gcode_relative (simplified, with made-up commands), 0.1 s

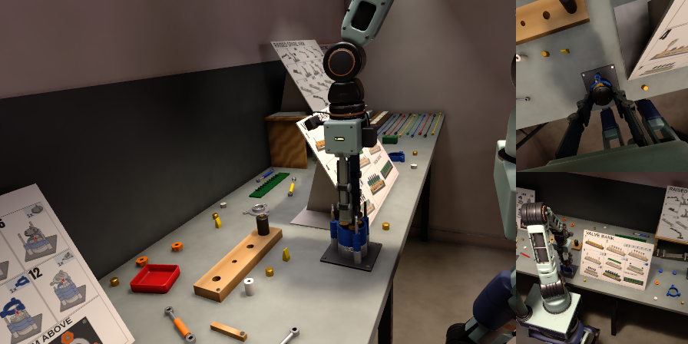R 347 86 109, 0 0 -100, -2 -100 0, 44. Base. Camera 167 706 411, 50 -80 -31, -86 -49 -12

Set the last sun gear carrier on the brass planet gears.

G91 G1 X-0.1 Y0.0 Z-3.4 A0.0 B0.0 C0.0 S33.8
